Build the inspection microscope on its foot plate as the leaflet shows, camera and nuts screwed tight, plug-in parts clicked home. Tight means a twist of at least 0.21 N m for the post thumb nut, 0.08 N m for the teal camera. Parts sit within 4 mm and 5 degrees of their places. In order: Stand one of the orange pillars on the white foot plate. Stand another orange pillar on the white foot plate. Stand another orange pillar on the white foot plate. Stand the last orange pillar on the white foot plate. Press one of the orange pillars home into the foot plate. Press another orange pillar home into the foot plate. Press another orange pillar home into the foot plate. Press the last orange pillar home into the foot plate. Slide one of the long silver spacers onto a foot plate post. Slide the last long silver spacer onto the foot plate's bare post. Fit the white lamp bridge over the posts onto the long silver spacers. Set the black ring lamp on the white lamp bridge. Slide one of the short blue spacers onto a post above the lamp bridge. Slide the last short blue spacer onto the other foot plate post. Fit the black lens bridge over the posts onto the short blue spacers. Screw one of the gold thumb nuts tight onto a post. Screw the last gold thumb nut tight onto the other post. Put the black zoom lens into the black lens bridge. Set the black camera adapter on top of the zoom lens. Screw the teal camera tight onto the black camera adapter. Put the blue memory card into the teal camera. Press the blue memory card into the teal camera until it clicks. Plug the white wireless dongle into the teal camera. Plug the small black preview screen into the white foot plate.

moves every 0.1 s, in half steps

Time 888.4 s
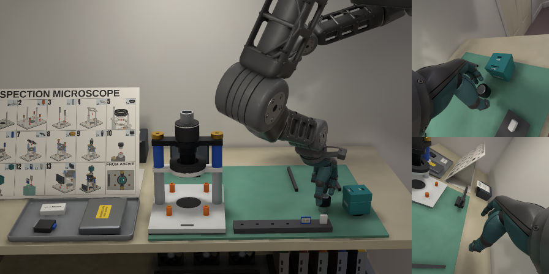C521 R536625652499600500403499526054t515499624i515594625m506543574r490541566e644550666 L570664579500600499451499413053t515487624i524419626m506419625r490460566e517572491

L500516498
hold
L500500502
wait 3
Lt500495500i500505500m500505500
hold
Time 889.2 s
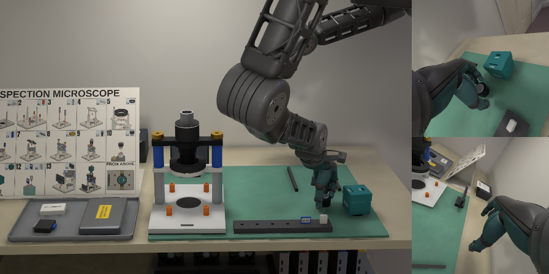C521 R535625652499600500403499526054t515499624i515594625m506543574r490541566e644550666 L570665579500600499451499413052t515487624i524420626m506420625r490460566e517572492

Lt500495500i500505500m500505500
Lt500496500i500506500m500505500
Lt500496500i500506500m500505500
Lt500496500i500506500m500505500
Lt500496500i500506500m500505500
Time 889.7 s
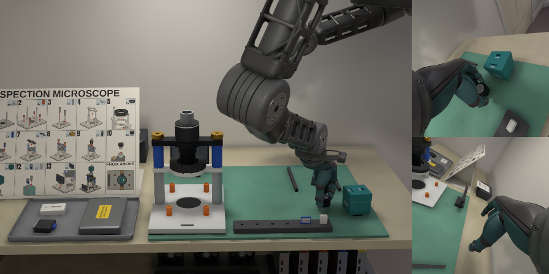C521 R536625652499600500403499526054t515499624i515594625m506543574r490541566e644550666 L570665579500600499451499413036t515480625i524429626m506428625r490460566e517572492

Lt500496500i500506500m500505500
Lt500496500i500507500m501505500
Lt500499500i500502500m501500500
Lt500493499i499503499m500501499r500500499
Lt501488497i499505498m500503498r500500497
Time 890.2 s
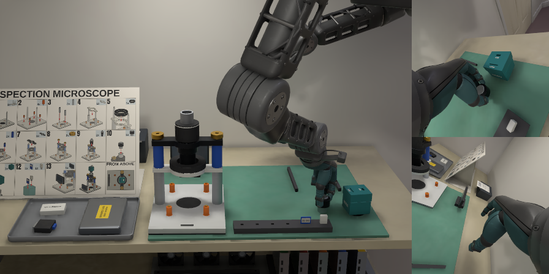C521 R536625652499600500403499526054t515499624i515594625m506543574r490541566e644550666 L570665579500600499451499413031t515479625i524433626m507431625r490460566e517572492

Lt501485497i499507498m499506498
Lr500500497
Lt501486497i499509498m500507498r500500497
Lr500500497
L500488500r500500497e488494502
